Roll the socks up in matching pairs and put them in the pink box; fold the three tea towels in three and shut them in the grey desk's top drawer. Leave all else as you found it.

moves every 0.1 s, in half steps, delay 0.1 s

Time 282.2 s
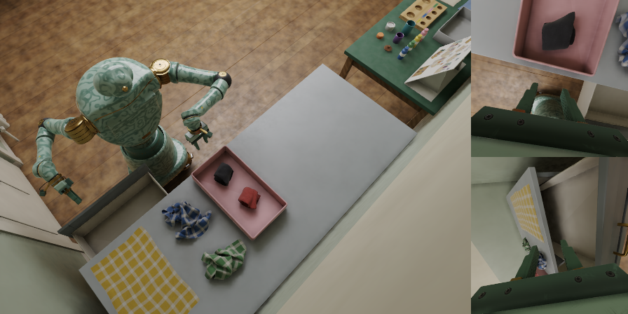C566 R316854351564554444465584541043e260842449 L460844422514598485428500430045e486804492

R559474486511502455500e504522468
R568466482515502446500e507530465
R575456479520500435500e509534457
R578446478526500428500e513538450
R580438477536498422500e514538442
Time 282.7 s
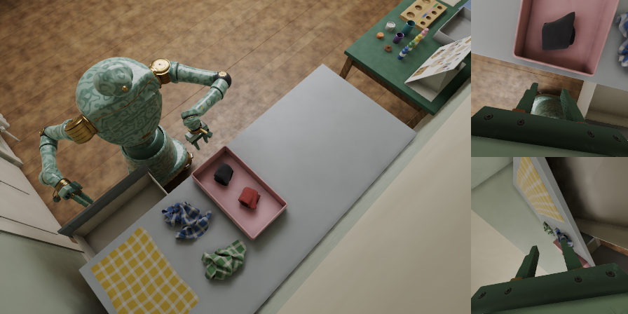C566 R334845346583524450509583555043e261849438 L460844422514598485428500431045e486805492

R579430474543496416500e517538438
R574428469553494412500e523538432
R569428463561490410500e527536426
R564432458572486411500e528532420
R560440451581482413500e531526417
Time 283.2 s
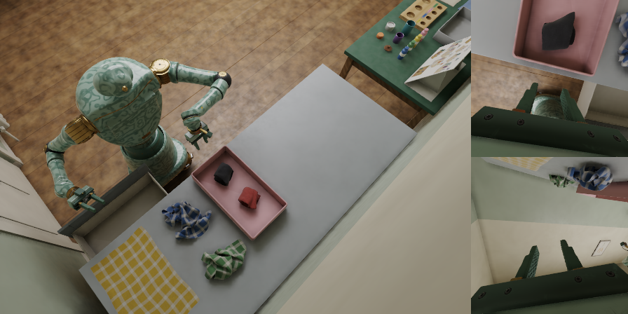C566 R353827337587479456548521585043e266858419 L460844422514598485428500430045e486805492

R560452443591478417500e534520414
R563468437598476421500e537512410
R568488432605474427500
R576508432613474433500
R584524436620474439500
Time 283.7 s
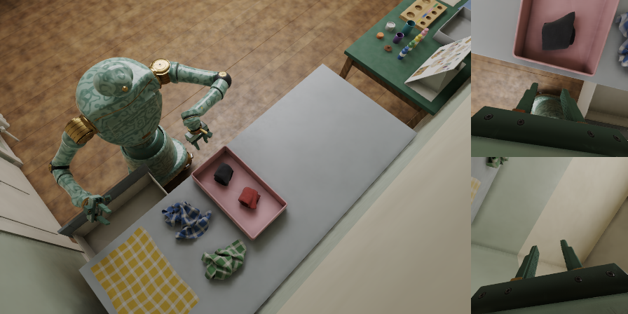C566 R368820322577463448515431571043e274861401 L460844422514598485428500430045e486805492

R587536447624474442500
R590540462623476446500
R593532482620480449500e557486428
R596518503615482452500e560484432
R598506522610482455500e567486438
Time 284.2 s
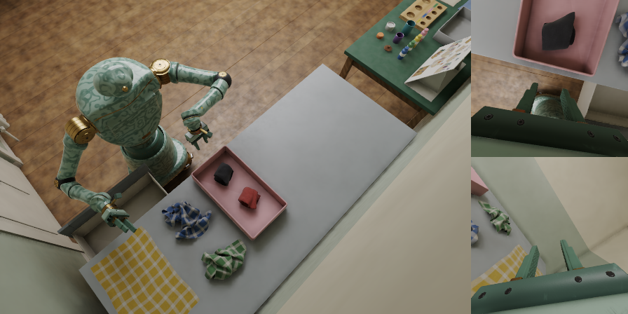C566 R394829312577490437459416463043e291858377 L460844422514598485428500430045e486804492

R602500538605482460500e577486441
R603504548600486471500e578478441
R598516555594488488500e580468444
R585530556585490507500e576458445
R567544554573492522500e569452447
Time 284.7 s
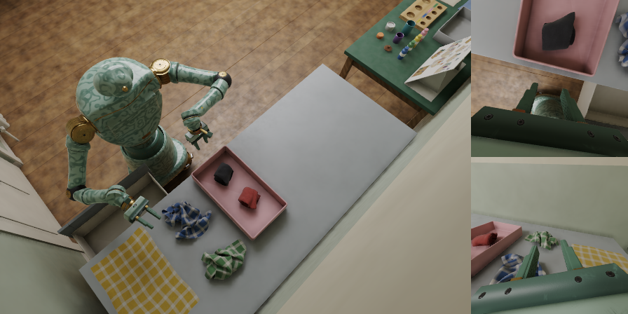C566 R420832324584524452455483413043e311853363 L460844422514598485428500430045e486804492

R550554549561494536500e562446451
R528554544549494543500e556442458
R511546540538494546500e548442464
R496538534530496547500e543444469
R487528528524496545500e540444473
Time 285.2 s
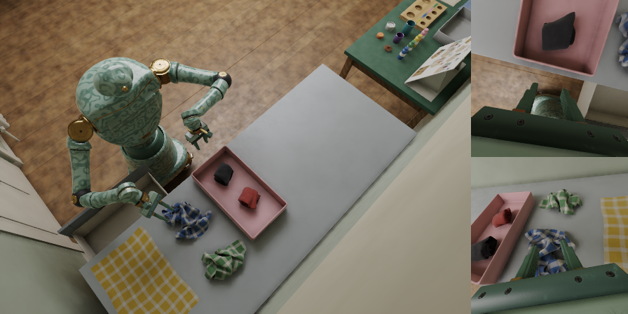C566 R427844334571565472460505409043e322842354 L460844422514598485428500430045e486804492

R481518520519498542500e534446478
R476508515515498539500e529450482
R475502510510498533500e524454485
R475498508507498529500
R476496504506500524500
